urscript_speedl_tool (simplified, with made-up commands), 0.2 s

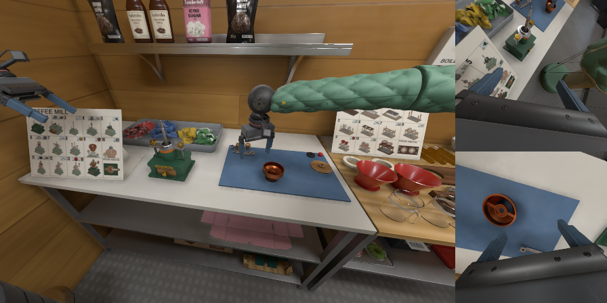R 109 351 489, 1 100 2, -95 1 -32, 104. L -524 175 452, 69 72 4, 21 -15 -96, 110. Camera 486, 0 58 82, 100 0 0

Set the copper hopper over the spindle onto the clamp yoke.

right: speedl(in_tool([0.096, -0.181, 0.095, -0.02, 0.02, -0.60]), a=5)
right: rq_move(14)
left: speedl(in_tool([-0.001, 0.000, -0.001, 0.00, 0.00, 0.00]), a=5)
left: rq_move(0)
